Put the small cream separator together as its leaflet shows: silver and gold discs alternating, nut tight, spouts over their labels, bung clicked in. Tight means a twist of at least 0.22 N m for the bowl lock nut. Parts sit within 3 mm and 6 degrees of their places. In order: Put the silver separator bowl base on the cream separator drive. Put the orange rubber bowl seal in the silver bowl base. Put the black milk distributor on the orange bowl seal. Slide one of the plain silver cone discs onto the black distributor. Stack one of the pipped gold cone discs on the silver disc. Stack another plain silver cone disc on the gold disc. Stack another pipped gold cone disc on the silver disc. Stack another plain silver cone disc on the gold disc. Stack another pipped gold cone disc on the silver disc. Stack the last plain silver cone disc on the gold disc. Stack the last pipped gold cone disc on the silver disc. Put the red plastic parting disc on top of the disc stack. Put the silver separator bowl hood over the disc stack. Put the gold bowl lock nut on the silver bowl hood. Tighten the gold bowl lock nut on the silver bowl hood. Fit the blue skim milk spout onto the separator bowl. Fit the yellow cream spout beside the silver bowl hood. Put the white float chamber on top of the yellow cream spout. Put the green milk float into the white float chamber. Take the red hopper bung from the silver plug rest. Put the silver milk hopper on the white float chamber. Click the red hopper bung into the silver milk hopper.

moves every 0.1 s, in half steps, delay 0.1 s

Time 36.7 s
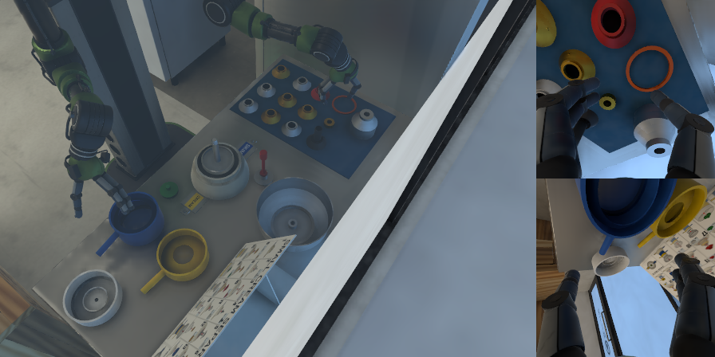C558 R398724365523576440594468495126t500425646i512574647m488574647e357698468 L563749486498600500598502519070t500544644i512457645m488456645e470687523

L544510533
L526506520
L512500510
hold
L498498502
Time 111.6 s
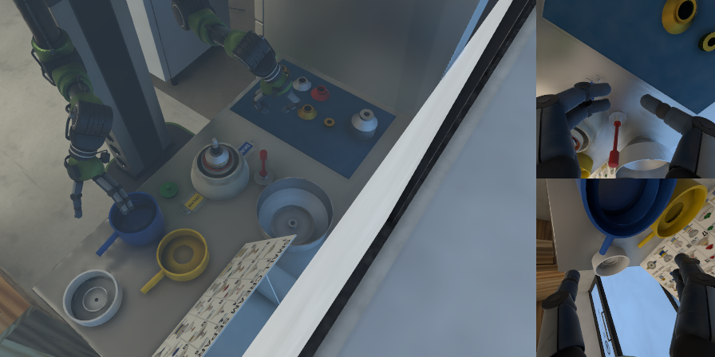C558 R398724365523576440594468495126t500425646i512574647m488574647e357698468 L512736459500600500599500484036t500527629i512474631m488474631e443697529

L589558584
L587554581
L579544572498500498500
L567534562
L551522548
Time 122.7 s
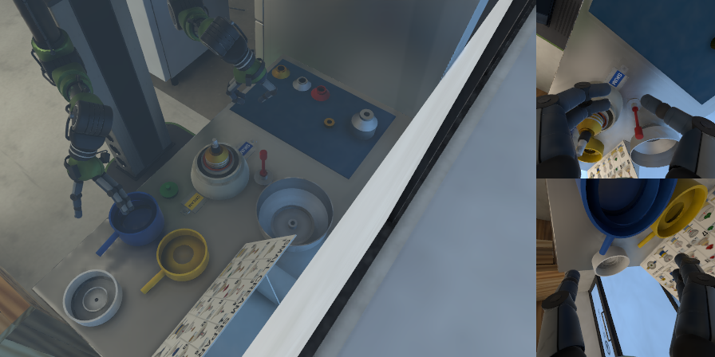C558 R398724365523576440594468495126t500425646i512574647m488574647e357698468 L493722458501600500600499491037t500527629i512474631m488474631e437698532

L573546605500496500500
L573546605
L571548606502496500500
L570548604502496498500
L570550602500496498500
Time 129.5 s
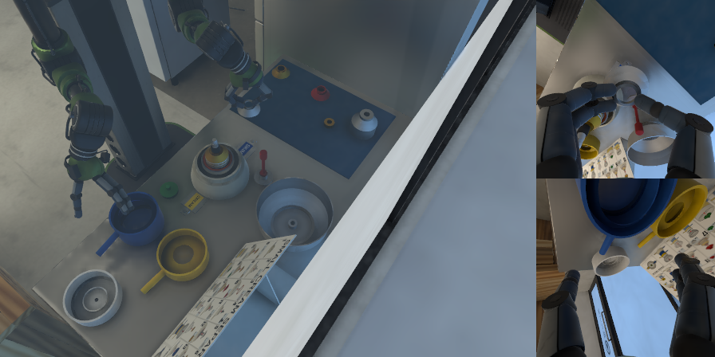C558 R398724365523576440595468495126t500425646i512574647m488574647e357698468 L485718445501600500600499497021t500519629i512481631m488482631e439695519

L428466401
L431472404m500501500
L437480415
L447488428
L461496448
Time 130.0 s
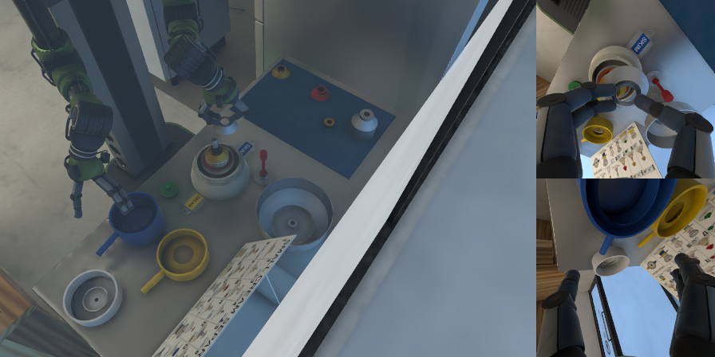C558 R398724365523576440594468495126t500425646i512574647m488574647e357698468 L470712424501600500600499496022t500519629i512481631m488482631e437689502

L474500464
L485502482
hold
hold
hold
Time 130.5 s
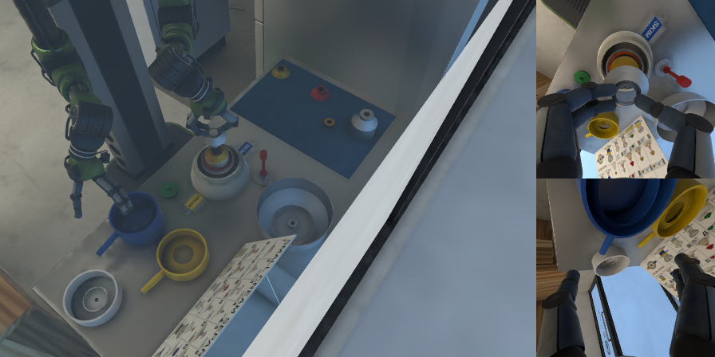C558 R398724365523576440594468495126t500425646i512574647m488574647e357698468 L465712417500600500600500496022t500519629i512481631m488482631e436687498

hold
hold
L501498504
hold
L501498506
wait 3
L498516500500500498500
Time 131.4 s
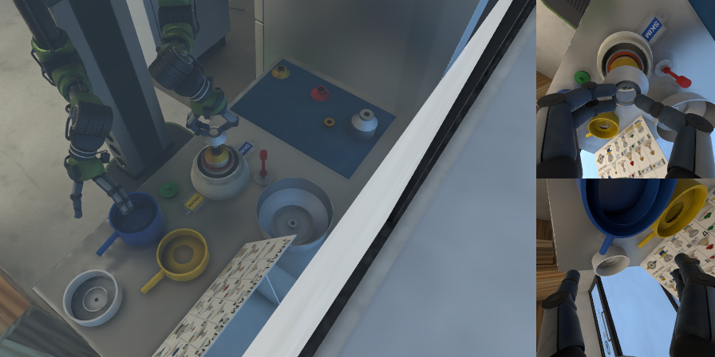C558 R398724365523576440594468495126t500425646i512574647m488574647e357698468 L466712418500600500600500496022t500519629i512481631m488482631e436687498

L495536497499500496500
L494556499
L496564501
L498562502
L500556502
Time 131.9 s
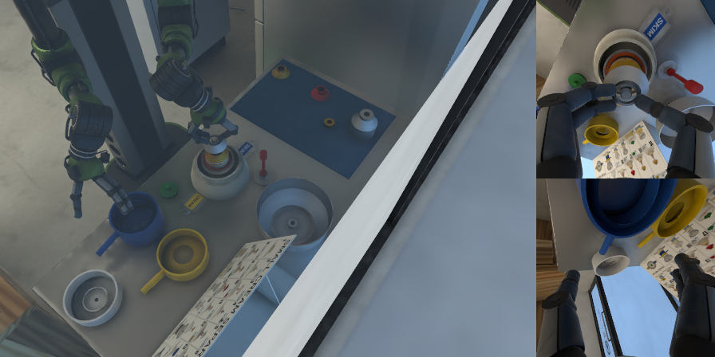C558 R398724365523576440594468495126t500425646i512574647m488574647e357698468 L465723417502600500600498496022t500519629i512481631m488482631e435688501

L500546502
L499536504
L498520502t500499500i500501500m500501500
Lt500501500i500499500m500499500
L500502502t500502500i500498500m500498500
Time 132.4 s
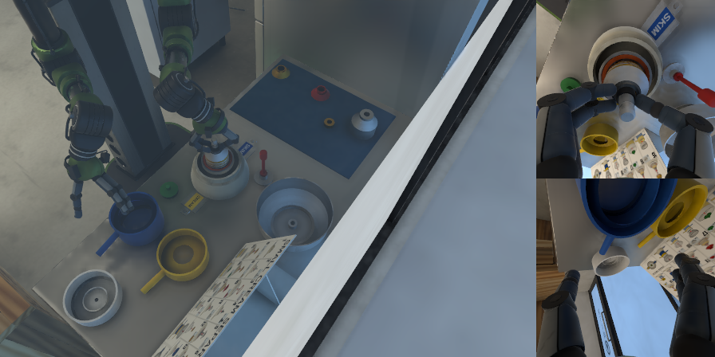C558 R398724365523576440594468495126t500425646i512574647m488574647e357698468 L465730417502600500600498496022t500520629i512480631m488481631e435689502

Lt500504500i500496500m500496500
Li500496500m500496500
Lm500496500
hold
Lt500501500
Li500500499
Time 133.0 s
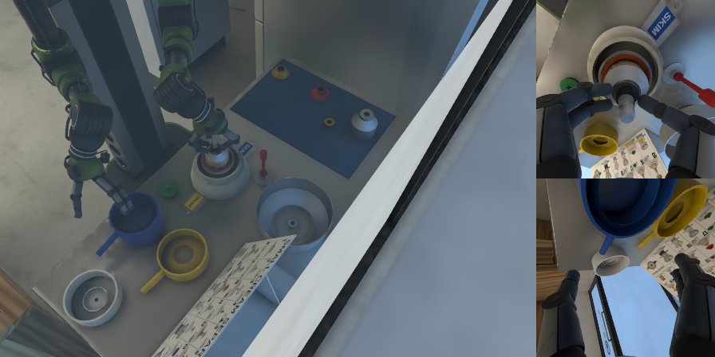C558 R398724365523576440594468495126t500425646i512574647m488574647e357698468 L465730417502600500600498496031t500524629i512476631m488476631e435689502

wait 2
L498480502
L501458504t500503500i500498500m500498499
L504428513
L511414529i500498500
L524426559500498500500m500499500
L537454589
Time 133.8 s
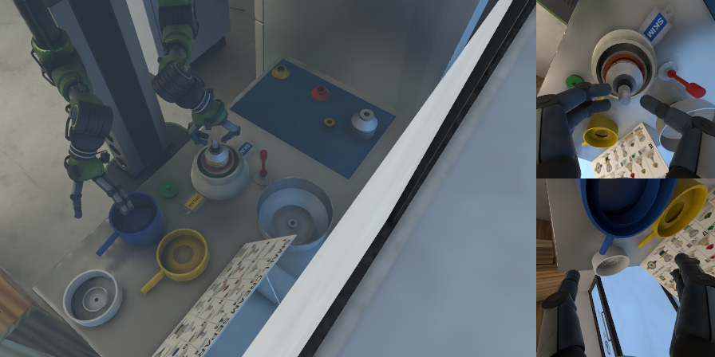C558 R398724365523576440594468495126t500425646i512574647m488574647e357698468 L466719419502600499600498496036t500527629i512474631m488474630e436689503

L547490612502496502500
L553514623502496502500
L553530623502494500500
L553540623
L551544619500496500500
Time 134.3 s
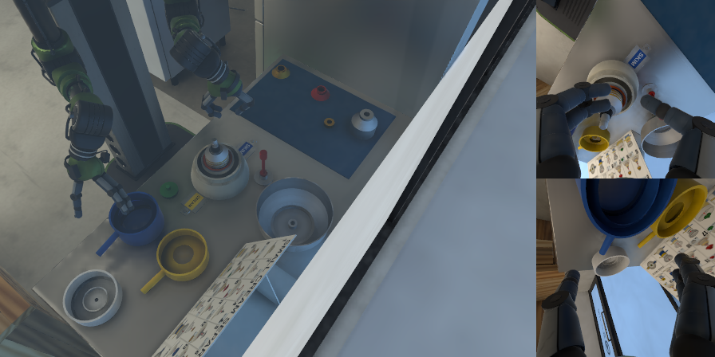C558 R398724365523576440594468495126t500425646i512574647m488574647e357698468 L477718443501600500600499499036t500527629i512474631m488474630e436696522

L551548619500496500500
L551550619500496500500
L551550619500496500500
L550550617500496500500
L550550617500496500500
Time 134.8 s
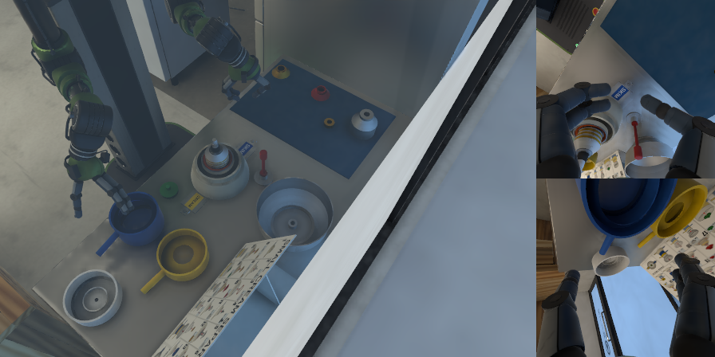C558 R398724365523576440594468495126t500425646i512574647m488574647e357698468 L488729468501600500600499502036t500527629i512474631m488474630e431699543

L550548617502496498500
L549548620502494498500
L549546620
L551546619500496500500
L551542619500496500500
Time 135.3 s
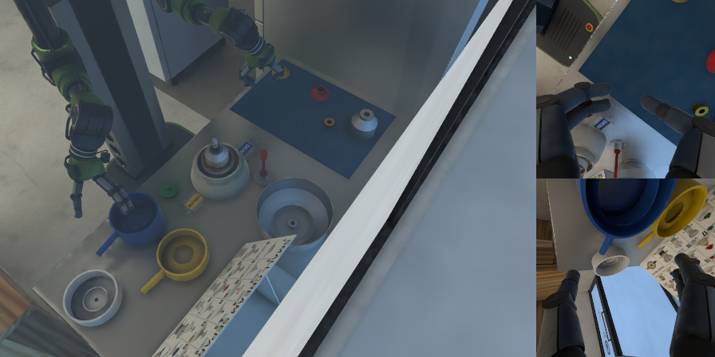C558 R398724365523576440594468495126t500425646i512574647m488574647e357698468 L499740493501600500600499505036t500527629i512474631m488474630e420698554

L551540619
L550536617500496498500
L548534614500496498500
L544528602502496498500
L537522587502496498500
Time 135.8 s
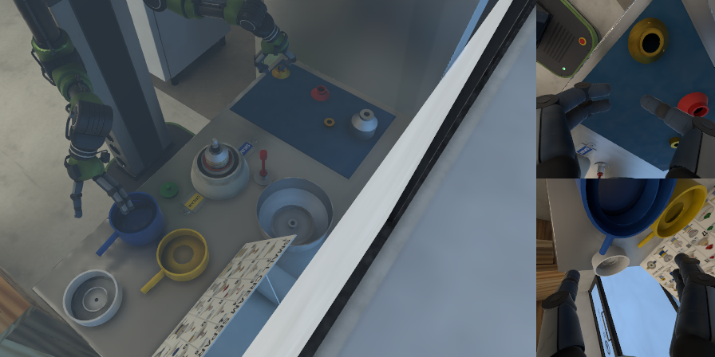C558 R398724365523576440594468495126t500425646i512574647m488574647e357698468 L509748518500600499600500508036t500527629i512474631m488474630e413697551

L529514566
L520510547
L513504526
hold
L501500504
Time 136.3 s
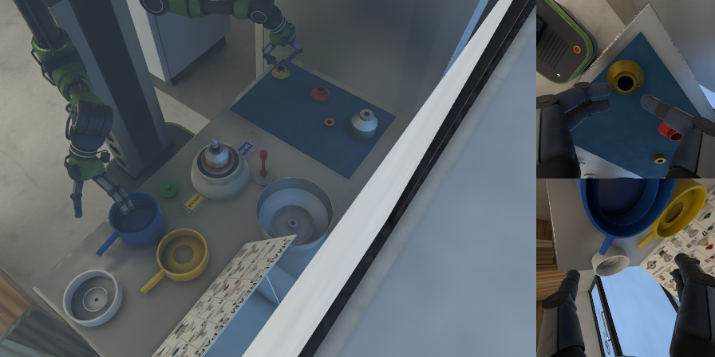C558 R398724365523576440594468495126t500425646i512574647m488574647e357698468 L515751530501600499600500509036t500527629i512474631m488474630e413697548

hold
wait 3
L498498498
hold
hold
hold
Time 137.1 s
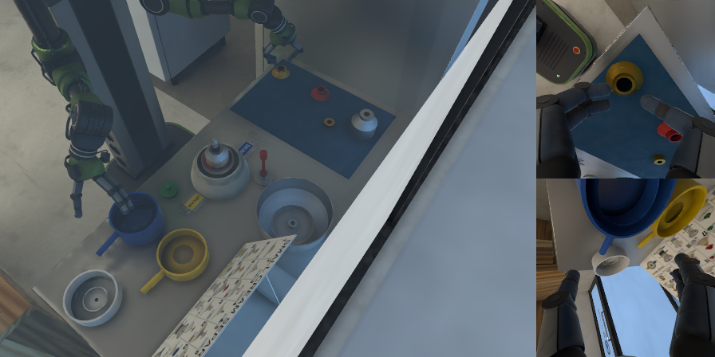C558 R398724365523576440594468495126t500425646i512574647m488574647e357698468 L515751530501600500600499509036t500527629i512474631m488474630e413697548

L498518500
L498536500
L498548500
L498544500
L498530500
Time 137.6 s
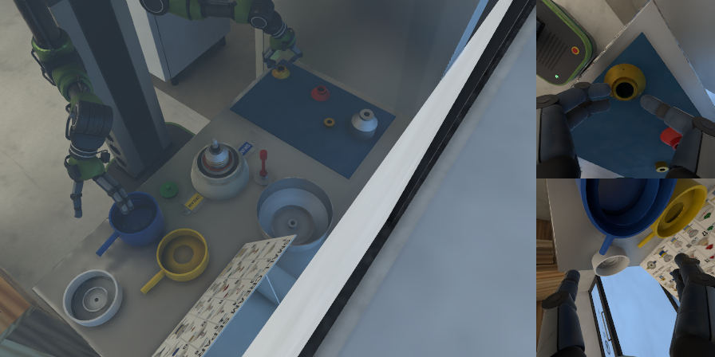C558 R398724365523576440594468495126t500425646i512574647m488574647e357698468 L515758530501600500600499509036t500527629i512474631m488474630e413697548

hold
hold
Lt500496500i500504500m500504500
Li500505500m500505500
Lt500496500i500505500
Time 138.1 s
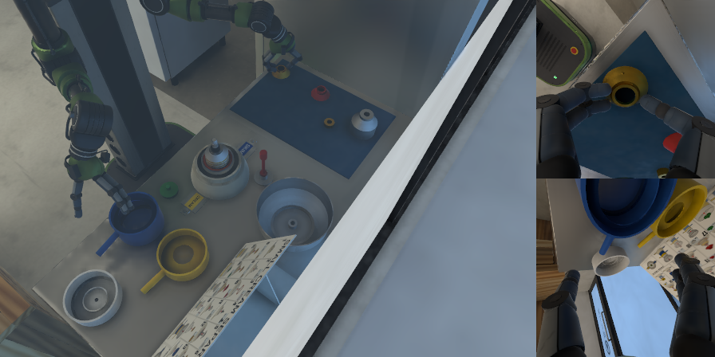C558 R398724365523576440594468495126t500425646i512574647m488574647e357698468 L514760530501600500600499509031t500525629i512477631m488477630e413697548

Lt500496500i500505500m500505500
Lt500496500i500505500m500505500
Lt500496500i500505500m500505500
Lt500501500i500499500m500502500
Lt500499499i500501499m500501499
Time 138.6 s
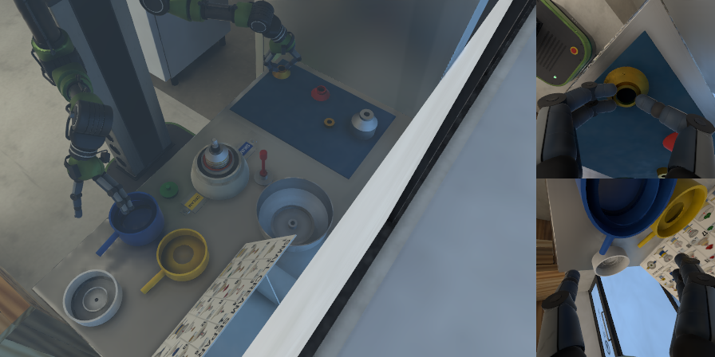C558 R398724365523576440594468495126t500425646i512574647m488574647e357698468 L514759530501600500600499509023t500521629i512481631m488481631e413697548

Lt500498499i500502499m500502499
Li500502499m500501499
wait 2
L500496500i500502499m500502499
L498490498
L491474483
L482458463
L469442434500502502500
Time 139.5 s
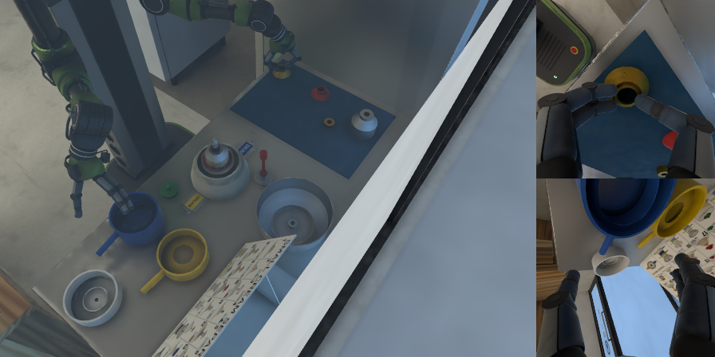C558 R398724365523576440595468495126t500425646i512574647m488574647e357698468 L514757528501600500600499509021t500520629i512482630m488482630e412697549

L459436412t500498499
L452434397500504500500t500497499
L451438391500504500500
L451440389498504500500
L451442389498504502500
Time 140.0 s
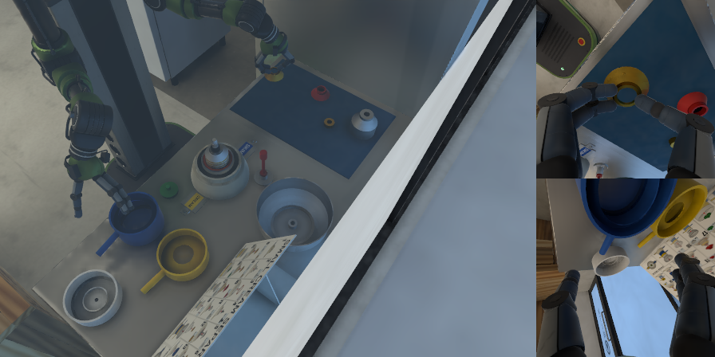C558 R398724365523576440594468495126t500425646i512574647m488574647e357698468 L505744508501600500600499507021t500520629i512482630m488482630e416698554

L449442389498504502500
L448444387498504502500
L448446385498504502500
L448448385500504500500
L448448385500504500500
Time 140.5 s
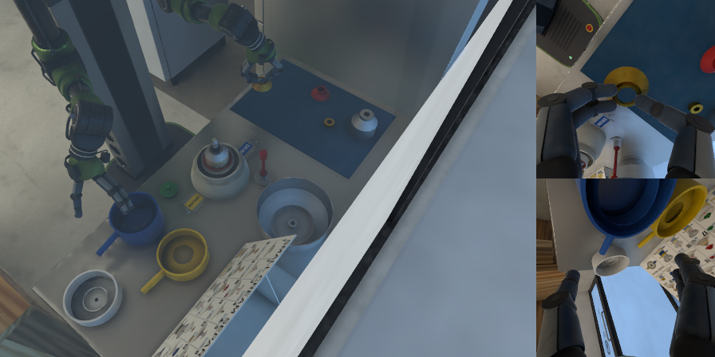C558 R398724365523576440595468495126t500425646i512574647m488574647e357698468 L495732484501600500600499504021t500520629i512481630m488482630e427699548

L448450385500504502500
L448450385498504502500
L446452385498506502500
L446454385
L446456385498504500500
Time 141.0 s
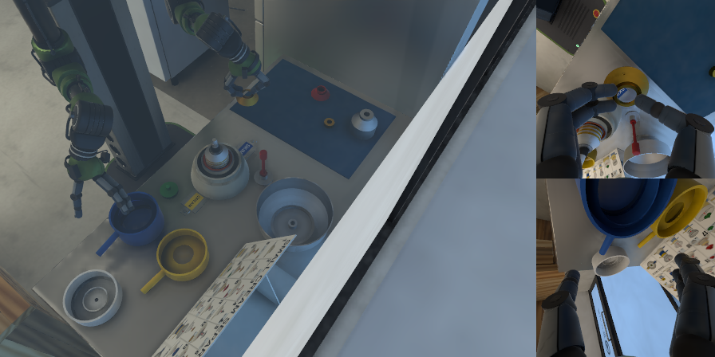C558 R398724365523576440595468495126t500425646i512574647m488574647e357698468 L484722459501600500600499501021t500520629i512481630m488482630e435698531

L448458383500504500500
L448460383500504500500
L448466385500504502500
L449472391498504502500
L455480402498504502500
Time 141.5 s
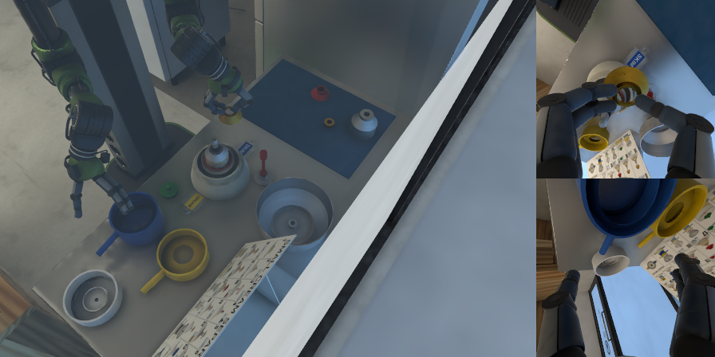C558 R398724365523576440594468495126t500425646i512574647m488574647e357698468 L473714434501600500600499498021t500520629i512481630m488482630e437692509

L462488417498504500500
L472494440
L479500459
L488502480
hold
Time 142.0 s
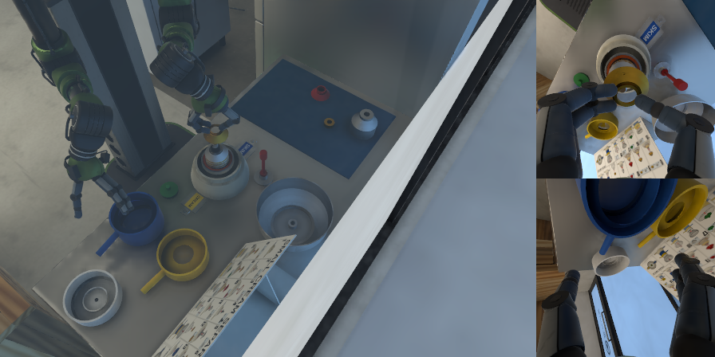C558 R398724365523576440594468495126t500425646i512574647m488574647e357698468 L466712418501600500600499496021t500520629i512481630m488482630e436687498

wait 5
L501498504
hold
hold
L496522503497500496500
L494548503497500494500
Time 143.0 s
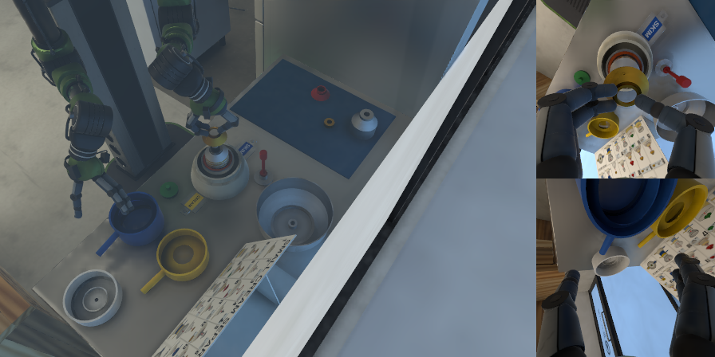C558 R398724365523576440594468495126t500425646i512574647m488574647e357698468 L466712417501600500600499496021t500520629i512481630m488482630e436687499

L494572503
L496576503
L498566502
L499550504i500501500m500501500
L500528502t500499500
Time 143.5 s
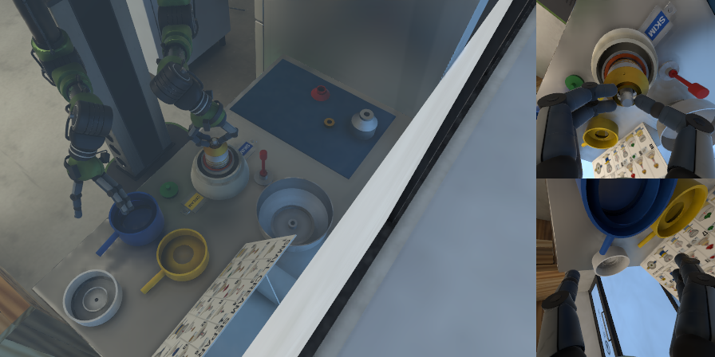C558 R398724365523576440594468495126t500425646i512574647m488574647e357698468 L465726417503600499600497496021t500520629i512481630m488482630e435689503

Lt500501500i500499500m500499500
Lt500503500i500498500m500498500
Lt500504500i500496500m500496500
hold
Li500497500m500497500
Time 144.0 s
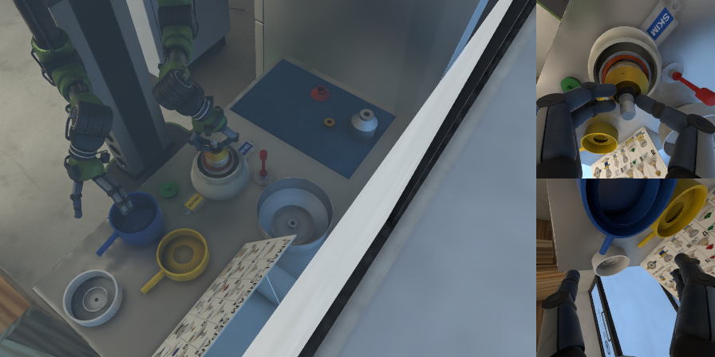C558 R398724365523576440594468495126t500425646i512574647m488574647e357698468 L465729417503600499600497496027t500523629i512479631m488479631e435690503

Lm500498500
Lt500501501
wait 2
L499482504
L501462504t500503500i500497500m500497500
L508434511
L520420521t500502500
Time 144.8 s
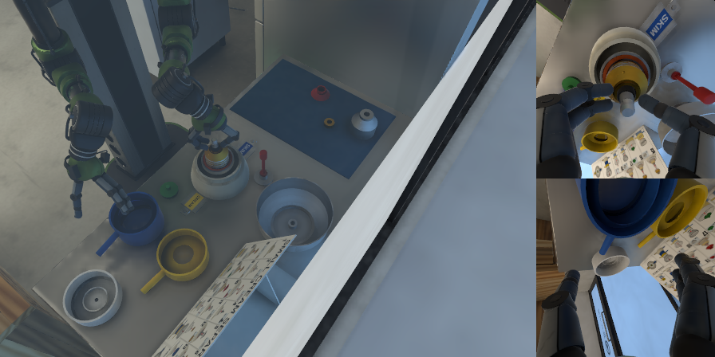C558 R398724365523576440594468495126t500425646i512574647m488574647e357698468 L465725418503600498600497496033t500526630i512476631m488476631e435689503

L544428547
L567448570
L584478589
L591498594
L591516596
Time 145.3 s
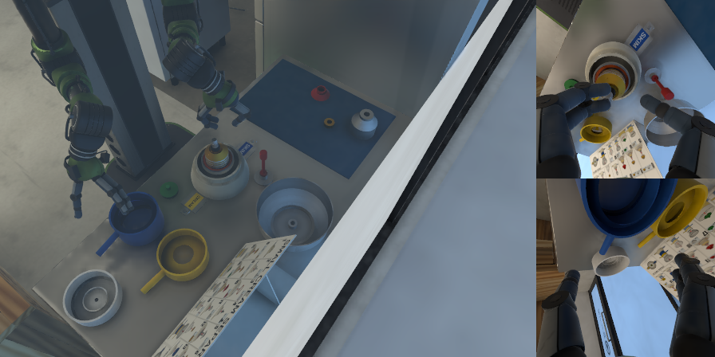C558 R398724365523576440594468495126t500425646i512574647m488574647e357698468 L477714429503600498600497496036t500527630i512474631m488474631e439692510

L591524596
L591530594502498500500
L591532594
L591536592
L589540593500500500500
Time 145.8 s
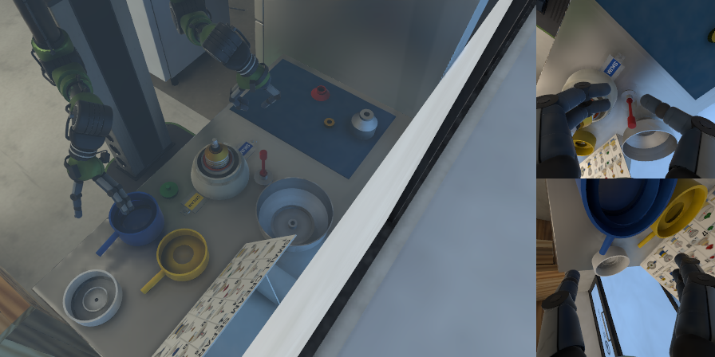C558 R398724365523576440594468495126t500425646i512574647m488574647e357698468 L497720450502600499600498497036t500527630i512474631m488474631e441696523

L589542593
L589544593500500500500
L586544591
L586546589500498500500
L586548589
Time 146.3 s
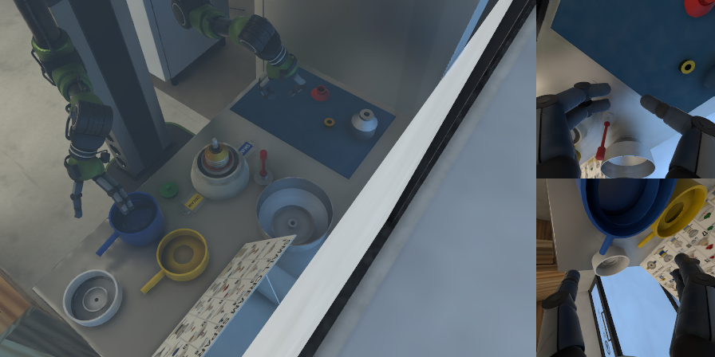C558 R398724365523576440594468495126t500425646i512574647m488574647e357698468 L516729469501600499600499497036t500527630i512474631m488474631e442698532

L586548589
L586548589
L584550589502500500500
L584550587
L581548582
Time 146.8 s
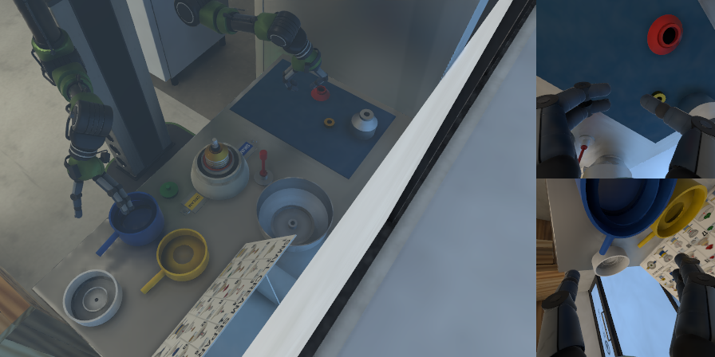C558 R398724365523576440594468495126t500425646i512574647m488574647e357698468 L535740488500600499600500497036t500527630i512474631m488474631e446697535

L569542572
L557536561500498498500
L542526546
L530518533
L515510518
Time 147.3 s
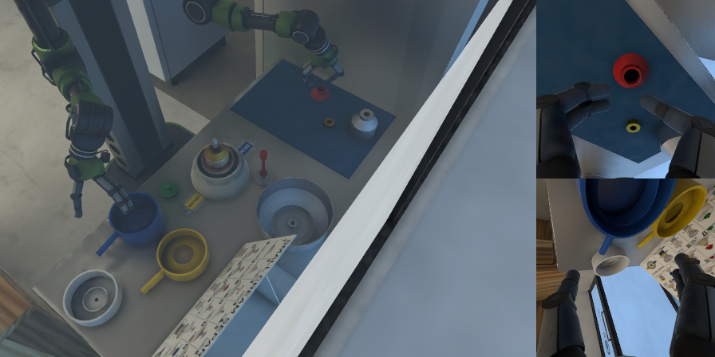C558 R398724365523576440594468495126t500425646i512574647m488574647e357698468 L548749502500600499600500498036t500527630i512474631m488474631e451696536

hold
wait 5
L498498500
hold
hold
L498516500
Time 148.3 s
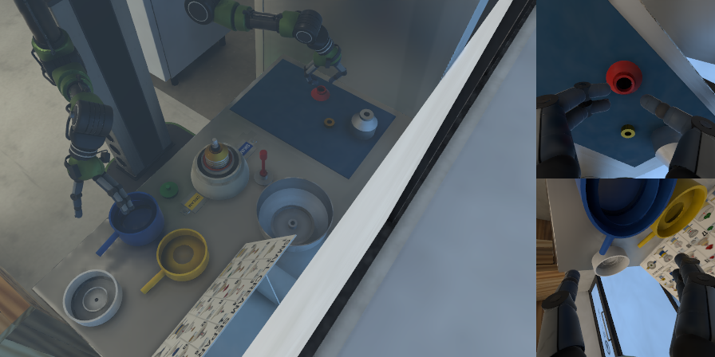C558 R398724365523576440595468495126t500425646i512574647m488574647e357698468 L550749503501600499600499498036t500527630i512474631m488474631e451696536

L498534500
L498548500
L498544500500500500500
L498530500
hold
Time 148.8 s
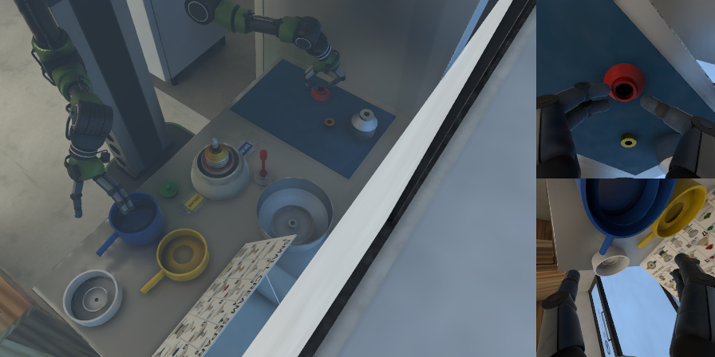C558 R398724365523576440595468495126t500425646i512574647m488574647e357698468 L549757503500600500600500498036t500527630i512474631m488474631e452696536

hold
Lt500495500i500504500m500504500
Li500505500m500505500
Lt500495500i500505500m500505500
Lt500495500i500505500m500505500
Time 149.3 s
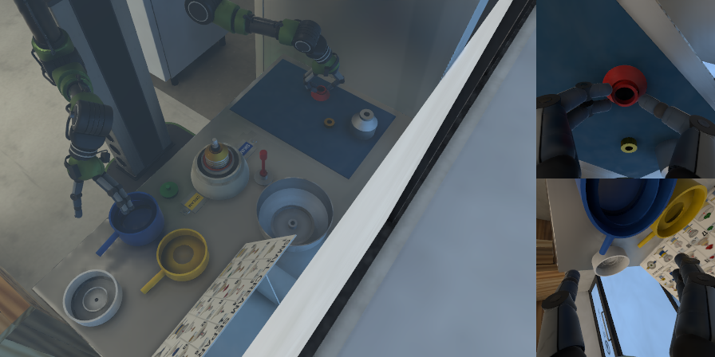C558 R398724365523576440594468495126t500425646i512574647m488574647e357698468 L549758503501600500600499498029t500523630i512477631m488477631e451696536

Lt500495500i500505500m500505500
Lt500495500i500505500m500505500
Lt500499499i500501499m500501499
Lt500498498i500502498m500502498
hold
